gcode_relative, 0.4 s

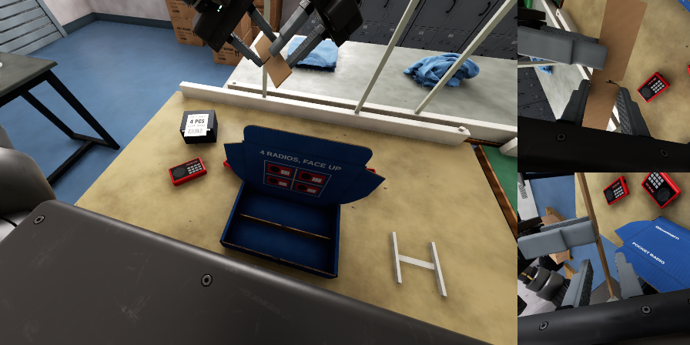R 473 81 387, -36 61 -71, 36 -61 -71, 30. L 501 122 380, 36 -61 -71, -36 61 -71, 35. Base. Head 17 56. Camera 118 21 547, 53 16 -83, 29 -96 0

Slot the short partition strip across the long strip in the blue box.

T1 G91 G1 X-3.5 Y5.4 Z-6.1
T2 G91 G1 X0.0 Y0.0 Z0.0 A0.0 B0.0 C0.0 S31.7
